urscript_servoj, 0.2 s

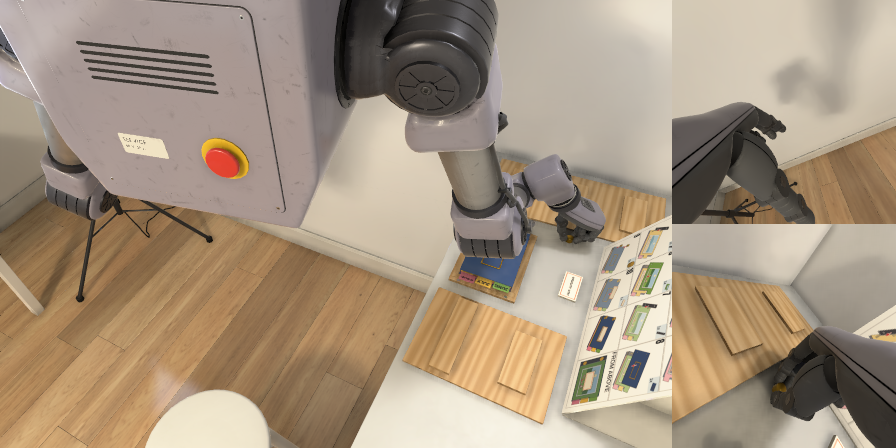R joints 12 16 52 -24 -53 83, 455 -517 755, 0 0 -100, 32 -95 0, 9, tips 15 32 124, 21 56 125, 5 56 125, -11 40 59, -27 38 54. L joints 0 21 100 19 -62 4, 487 386 893, 0 0 -100, -100 0 0, 96, tips 15 12 123, 26 -105 124, 5 -106 125, -16 -106 122, -40 -102 103. Torso joints 644. Base. Camera -405 -270 1619, 65 23 -73, 29 -96 -5
servoj([0.2058, 0.2728, 0.9117, -0.4197, -0.9323, 1.4423]) # right
rq_move(231) # right
set_thumb([0.015, 0.032, 0.124]) # right
set_index([0.021, 0.056, 0.125]) # right
set_middle([0.005, 0.056, 0.125]) # right
set_ring([-0.011, 0.040, 0.059]) # right
set_little([-0.027, 0.038, 0.054]) # right
servoj([-0.0036, 0.3679, 1.7413, 0.3311, -1.0796, 0.0699]) # left
rq_move(0) # left
set_thumb([0.015, 0.012, 0.123]) # left
set_index([0.026, -0.105, 0.124]) # left
set_middle([0.005, -0.106, 0.125]) # left
set_ring([-0.016, -0.106, 0.122]) # left
set_little([-0.040, -0.102, 0.103]) # left
set_torso([0.644])
set_base([0.000, 0.000, 0.0000])

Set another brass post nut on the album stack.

servoj([0.1977, 0.2757, 0.9395, -0.4103, -0.9505, 1.4324]) # right
rq_move(255) # right
set_thumb([0.015, 0.039, 0.122]) # right
set_index([0.021, 0.053, 0.124]) # right
set_middle([0.005, 0.053, 0.123]) # right
set_ring([-0.011, 0.040, 0.058]) # right
set_little([-0.027, 0.039, 0.052]) # right
set_base([0.000, 0.000, 0.0002])
